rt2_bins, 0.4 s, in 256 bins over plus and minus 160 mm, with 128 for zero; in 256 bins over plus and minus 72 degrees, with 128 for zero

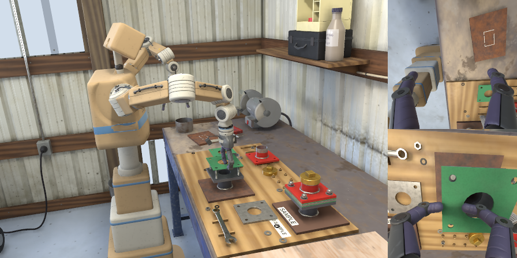R 410 -387 140, 0 1 -100, -1 100 1, 31, tips 0 -24 130, 0 23 131. L 300 297 243, 0 0 -100, 100 0 0, 126, tips 0 75 146, 0 -74 147. Base. Camera 69 -1626 740, 16 94 -32, 98 -19 -7

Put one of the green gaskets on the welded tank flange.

0 128 128 122 128 128 128 222 128 128 128 128 128 128 128 128 128 128 128 128 0 128 128 128 128 128 128 128 128 128
